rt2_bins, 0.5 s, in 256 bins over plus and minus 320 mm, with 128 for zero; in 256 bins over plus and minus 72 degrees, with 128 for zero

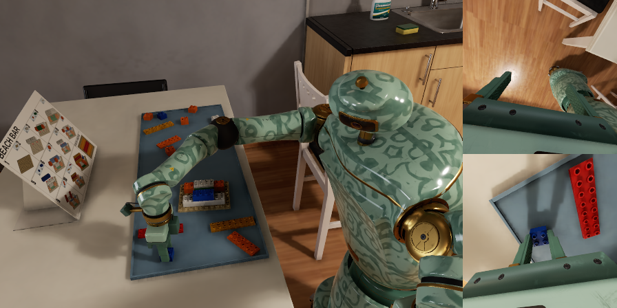R 685 -69 30, -1 0 -100, -29 -96 0, 30. L 352 433 194, 0 0 -100, 0 -100 0, 110. Base. Camera 657 638 792, -19 -81 -56, -97 26 -5

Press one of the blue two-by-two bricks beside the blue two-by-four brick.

0 103 106 145 128 128 131 255 128 128 128 128 128 128 0 128 128 128
